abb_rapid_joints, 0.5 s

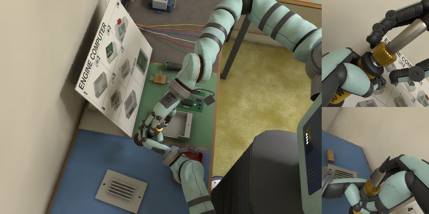R joints 80 62 -74 119 69 -42 54, 481 -46 993, 11 25 -96, 65 71 26, 37, tips 12 15 104, 18 64 105, 3 64 106. L joints 36 18 -55 92 97 38 0, 520 -84 956, 37 -92 13, -91 -39 -15, 0, tips 12 -40 101, 17 -35 102, 3 -37 102. Torso joints 249. Base. Camera 458 321 1736, 3 -51 -86, -98 -17 6
T_ROB_R: MoveAbsJ [79.8,62.5,-73.9,119.0,68.5,-41.6,54.0], vmax, fine, tool0;
T_ROB_R: g_MoveTo 36.5;
T_ROB_R: Set_thumb [12.4,14.6,104.5];
T_ROB_R: Set_index [18.0,63.8,105.2];
T_ROB_R: Set_middle [2.9,63.6,105.6];
T_ROB_L: MoveAbsJ [36.5,17.7,-55.0,91.9,97.3,38.3,0.2], vmax, fine, tool0;
T_ROB_L: g_MoveTo 0.0;
T_ROB_L: Set_thumb [11.6,-39.5,100.7];
T_ROB_L: Set_index [17.2,-35.0,102.4];
T_ROB_L: Set_middle [3.4,-37.2,102.4];
Set_torso [249.2];
Set_base [0.0,0.0,0.0];

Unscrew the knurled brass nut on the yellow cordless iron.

T_ROB_R: MoveAbsJ [59.3,51.1,-59.2,131.0,36.5,-83.6,115.2], vmax, fine, tool0;
T_ROB_R: g_MoveTo 31.0;
T_ROB_R: Set_thumb [12.6,17.4,104.4];
T_ROB_R: Set_index [18.0,62.7,105.2];
T_ROB_R: Set_middle [3.4,61.6,105.0];
T_ROB_L: MoveAbsJ [36.5,17.7,-55.0,92.0,97.6,38.3,-0.2], vmax, fine, tool0;
T_ROB_L: Set_thumb [26.4,-69.2,79.8];
T_ROB_L: Set_index [14.2,-9.1,82.2];
T_ROB_L: Set_middle [4.9,-28.0,96.4];
Set_base [0.1,0.0,0.0];
